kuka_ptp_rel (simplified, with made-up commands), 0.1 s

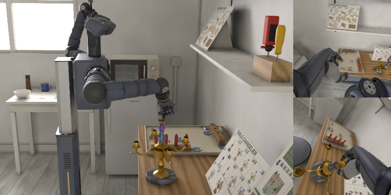R joints 41 97 -41 124 118 -60 -42, 371 -320 308, -1 -2 -100, 42 91 -2, 17, tips 14 25 124, 15 69 125, 7 45 69, -10 42 62, -22 41 56. L joints 82 126 -8 101 148 -106 49, 120 381 686, 17 -62 -77, -97 -26 -1, 27, tips 15 -18 124, 15 -76 125, 6 -44 74, -10 -40 66, -21 -39 59. Torso joints 744. Base. Camera 108 -1798 829, 12 96 -26, 99 -12 1

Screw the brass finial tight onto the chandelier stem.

R: GRIP(14.9)
R: SET_thumb({thumb_x -5.5, thumb_y 2.7, thumb_z -0.6})
R: SET_index({index_x 6.4, index_y -2.2, index_z -0.1})
L: GRIP(27.0)
